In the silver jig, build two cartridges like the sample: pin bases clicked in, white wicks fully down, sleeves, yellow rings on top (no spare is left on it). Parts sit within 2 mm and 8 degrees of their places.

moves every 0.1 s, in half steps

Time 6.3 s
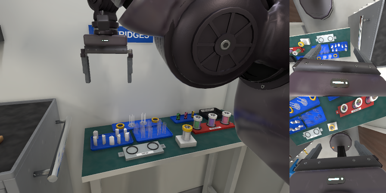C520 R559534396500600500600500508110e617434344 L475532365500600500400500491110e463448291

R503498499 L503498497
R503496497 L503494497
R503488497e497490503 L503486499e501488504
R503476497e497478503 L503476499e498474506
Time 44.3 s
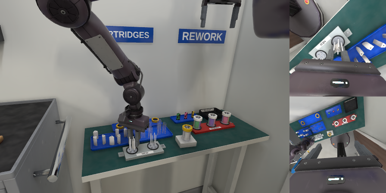C520 R572489421500600500600500508110e630389370 L491603386499600499411500545020e463481340

hold
hold
L501500498500500500510
L501500498500500500508
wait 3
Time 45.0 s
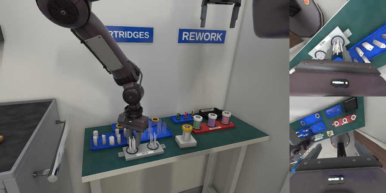C520 R572489422500600500600500508110e630389370 L491603386499600499411500545028e463481340

hold
hold
hold
hold
L504478501
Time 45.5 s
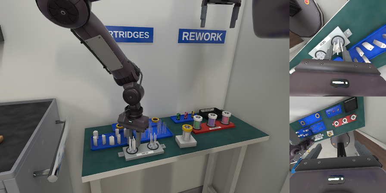C520 R572489421500600500600500508110e630389369 L491603386499600499411500545028e463481340

L503456503
L502434507
L493422508
L458442508
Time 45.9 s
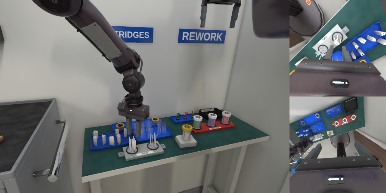C520 R572489422500600500600500508110e630389369 L491590388499600500411500545028e460475337

L422474507500502500500
L408492507500504500500
L403498507500504500500
L403498507
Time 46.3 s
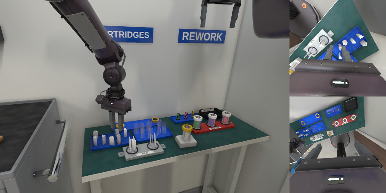C520 R572489421500600500600500508110e630389370 L471587390500600499412500547028e458470333

L408500507502502501500
L417512505502504501500
L430526503
L455538503500502500500
